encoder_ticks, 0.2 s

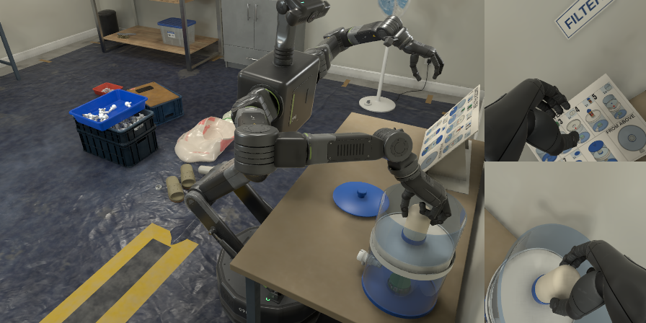R joints 123 58 -115 103 -97 55 -143, 540 -270 276, -1 0 -100, 98 21 -1, 47, tips 15 14 124, 24 76 125, 6 77 125, -10 40 66, -21 39 59. L joints 110 98 -78 130 -105 64 -144, 411 391 376, 35 -1 -94, -94 0 -35, 38, tips 15 -21 124, 21 -73 125, 4 -74 125, -12 -73 122, -28 -76 109. Torso joints 250. Base. Camera 558 -1103 940, -45 70 -56, 85 52 -3
3444,2709,736,3223,942,2671,420,47,15,14,124,24,76,125,6,77,125,-10,40,66,-21,39,59,3295,3161,1164,3524,850,2775,411,38,15,-21,124,21,-73,125,4,-74,125,-12,-73,122,-28,-76,109,250,0,0,2048

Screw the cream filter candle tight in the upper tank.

3455,2660,718,3256,820,2790,754,30,19,58,110,22,56,120,6,57,118,-10,40,63,-21,39,57,3295,3161,1164,3524,850,2775,411,37,15,-21,124,21,-73,125,4,-74,125,-12,-73,121,-28,-76,109,250,0,0,2048
